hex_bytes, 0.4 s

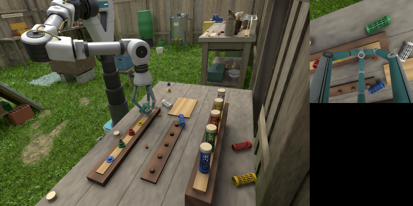R -79 452 703, 0 100 0, 95 0 31, 14, tips 0 -14 199, 12 7 199, -11 7 199. Base. Camera 1303, -5 51 86, 100 9 0

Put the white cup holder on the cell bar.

8068048E6800800800FFD80080E7FD7F47FD7FE800800800800800800
